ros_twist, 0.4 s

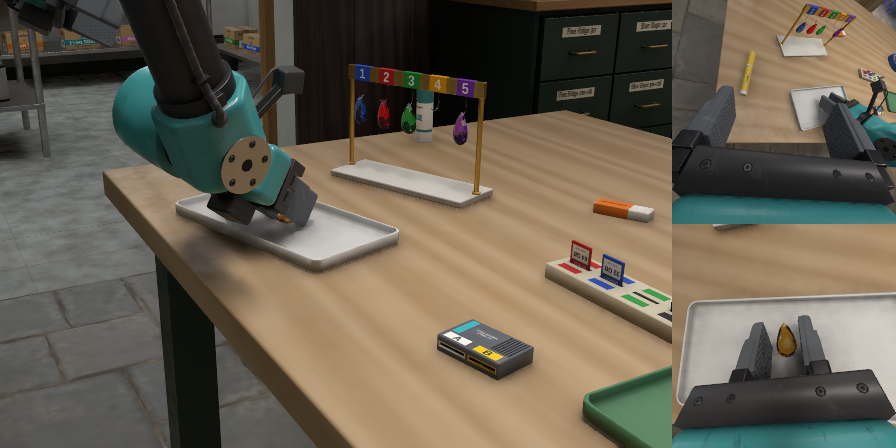R 665 -43 826, 66 43 -61, 55 -84 1, 31. L 515 185 998, 88 -12 -47, 4 -95 32, 94. Camera 454 -848 1103, 29 89 -34, 95 -31 0

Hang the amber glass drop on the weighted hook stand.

right_twist: {linear: {x: 0.000, y: 0.000, z: 0.000}, angular: {x: 0.00, y: 0.00, z: 0.00}}
right_gripper: {position: 0.002}
left_twist: {linear: {x: 0.000, y: 0.000, z: 0.000}, angular: {x: 0.00, y: 0.00, z: 0.00}}
left_gripper: {position: 0.094}
